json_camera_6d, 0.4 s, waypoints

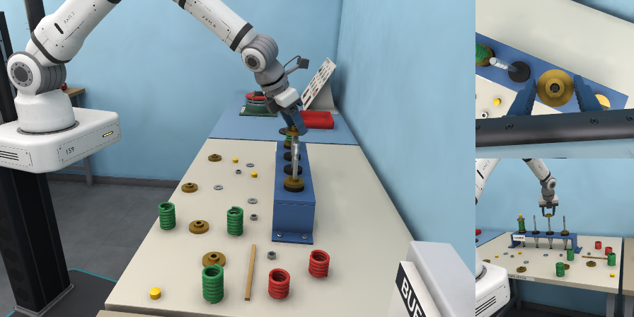R 158 -85 931, 47 73 49, 35 36 -86, 51. Base. Camera 507, 1 -92 -38
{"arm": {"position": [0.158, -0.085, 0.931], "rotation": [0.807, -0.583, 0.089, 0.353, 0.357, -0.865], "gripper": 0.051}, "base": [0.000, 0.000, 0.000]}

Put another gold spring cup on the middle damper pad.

{"arm": {"position": [0.157, -0.035, 0.951], "rotation": [0.807, -0.583, 0.090, 0.354, 0.357, -0.864], "gripper": 0.036}, "base": [0.000, 0.000, 0.000]}
